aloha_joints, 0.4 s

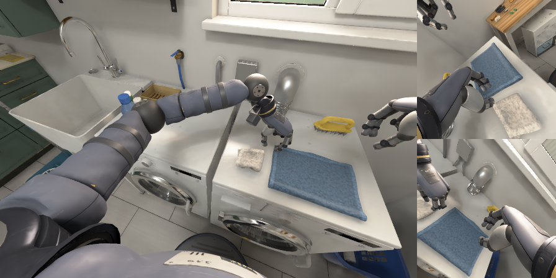R joints 103 83 -73 129 -97 86 -135, 428 -330 271, 0 0 -100, 100 1 0, 24, tips 15 27 125, 24 66 125, 6 66 125, -10 40 66, -22 39 60. L joints 77 7 -74 81 94 -68 -30, 479 -139 125, 0 -2 -100, 16 99 -2, 25, tips 15 -27 124, 24 -66 126, 6 -66 125, -10 -41 65, -22 -39 59. Torso joints 677. Base. Head 12 50. Camera 125 16 534, 63 13 -77, 21 -98 0
[1.349, 0.126, -1.296, 1.418, 1.634, -1.186, -0.528, 0.26, 0.015, -0.027, 0.124, 0.024, -0.066, 0.126, 0.006, -0.066, 0.125, -0.010, -0.041, 0.065, -0.022, -0.039, 0.059, 1.792, 1.452, -1.276, 2.247, -1.686, 1.504, -2.357, 0.25, 0.015, 0.027, 0.125, 0.024, 0.066, 0.125, 0.006, 0.066, 0.125, -0.010, 0.040, 0.066, -0.022, 0.039, 0.060, 0.677, 0.000, 0.000, 0.000, 0.209, 0.873]

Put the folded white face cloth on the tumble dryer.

[1.356, 0.152, -1.296, 1.476, 1.618, -1.179, -0.465, 0.44, 0.015, -0.015, 0.124, 0.024, -0.079, 0.126, 0.006, -0.079, 0.125, -0.010, -0.040, 0.066, -0.021, -0.039, 0.059, 1.793, 1.452, -1.275, 2.249, -1.686, 1.505, -2.355, 0.44, 0.015, 0.015, 0.125, 0.024, 0.079, 0.125, 0.006, 0.079, 0.125, -0.010, 0.041, 0.065, -0.021, 0.039, 0.059, 0.677, 0.000, 0.000, 0.000, 0.210, 0.873]
